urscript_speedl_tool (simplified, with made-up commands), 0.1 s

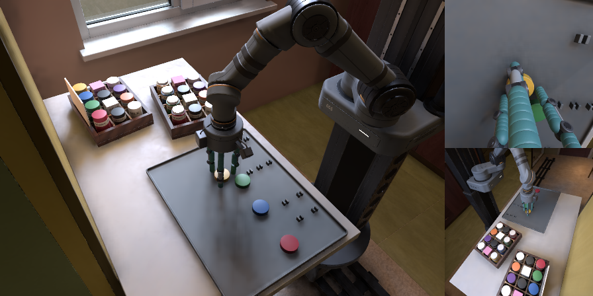R 12 759 637, 0 100 0, 11 0 99, 56. Camera 779, 1 72 70, 100 -2 0

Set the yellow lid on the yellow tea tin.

speedl(in_tool([0.000, 0.002, -0.004, 0.00, 0.00, 0.00]), a=5)
rq_move(179)
